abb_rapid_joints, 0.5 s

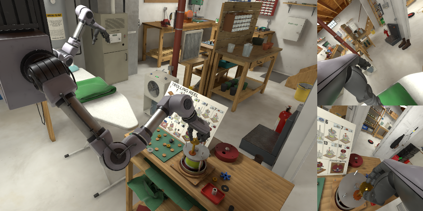R joints 13 42 103 21 -86 46, 514 -527 205, 1 6 -100, 77 -63 -3, 24, tips 14 26 124, 22 62 125, 5 66 125, -12 43 56, -28 40 51. L joints 53 27 97 28 -112 3, 592 425 416, 0 0 -100, -100 0 0, 96, tips 15 12 123, 26 -105 124, 5 -106 125, -16 -106 122, -40 -102 103. Torso joints 804. Base. Camera -152 -919 805, 62 60 -51, 73 -68 7
T_ROB_R: MoveAbsJ [13.5,42.1,103.2,21.1,-86.3,45.8], vmax, fine, tool0;
T_ROB_R: g_MoveTo 23.5;
T_ROB_R: Set_thumb [14.5,25.7,124.4];
T_ROB_R: Set_index [21.8,62.5,125.3];
T_ROB_R: Set_middle [5.0,66.0,125.1];
T_ROB_R: Set_ring [-11.8,43.1,55.9];
T_ROB_R: Set_little [-27.7,39.8,50.9];
T_ROB_L: MoveAbsJ [52.9,27.2,96.8,28.2,-111.9,3.3], vmax, fine, tool0;
T_ROB_L: g_MoveTo 96.0;
T_ROB_L: Set_thumb [15.0,12.0,123.1];
T_ROB_L: Set_index [25.9,-105.4,124.4];
T_ROB_L: Set_middle [5.0,-106.2,125.3];
T_ROB_L: Set_ring [-16.1,-106.4,121.7];
T_ROB_L: Set_little [-39.7,-102.0,103.2];
Set_torso [803.7];
Set_base [0.0,0.0,0.0];

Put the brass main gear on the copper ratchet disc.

T_ROB_R: MoveAbsJ [10.6,38.1,98.5,16.9,-79.5,44.6], vmax, fine, tool0;
T_ROB_R: g_MoveTo 8.5;
T_ROB_R: Set_thumb [16.8,43.8,119.8];
T_ROB_R: Set_index [20.9,55.9,123.1];
T_ROB_R: Set_middle [5.0,57.6,121.8];
T_ROB_R: Set_ring [-11.7,42.9,56.0];
T_ROB_R: Set_little [-27.4,39.5,51.1];
T_ROB_L: Set_thumb [15.0,11.9,123.1];
